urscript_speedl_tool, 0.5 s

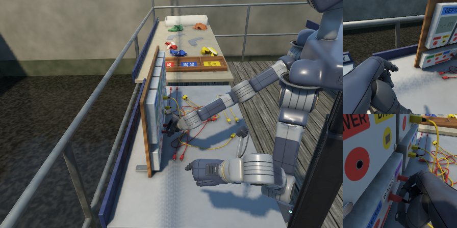R -50 742 1008, -56 83 5, 4 -3 100, 0, tips 13 37 105, 18 60 108, 7 45 63, -10 43 56, -22 42 51. L 88 565 564, 5 79 61, 99 3 -12, 69, tips 15 11 123, 15 -103 125, 7 -43 74, -10 -40 66, -22 -39 59. Base. Camera 809, -2 53 85, 100 3 0

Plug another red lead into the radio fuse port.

speedl(in_tool([-0.008, 0.004, -0.003, 0.00, 0.00, 0.00]), a=5) # right
rq_move(254) # right
set_thumb([-0.014, -0.034, 0.018]) # right
set_index([-0.008, 0.036, 0.021]) # right
set_middle([0.000, 0.000, 0.000]) # right
set_ring([0.000, 0.000, 0.000]) # right
set_little([0.000, 0.000, 0.000]) # right
speedl(in_tool([0.004, 0.045, 0.001, 0.00, 0.00, 0.00]), a=5) # left
rq_move(131) # left
set_thumb([0.000, -0.036, -0.006]) # left
set_index([0.000, 0.031, 0.002]) # left
set_middle([0.000, 0.000, 0.000]) # left
set_ring([0.000, 0.000, 0.000]) # left
set_little([0.000, 0.000, 0.000]) # left
set_base([0.001, 0.000, 0.002])
